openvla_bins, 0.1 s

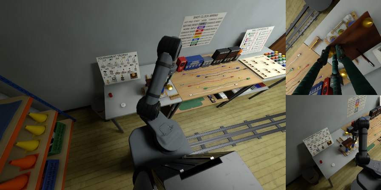R 199 -114 869, 0 55 83, -97 21 -14, 26. Base. Head -17 56. Camera 1613, 0 -56 -83

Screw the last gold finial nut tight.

128 128 128 128 130 131 32 128 128 128 128 128
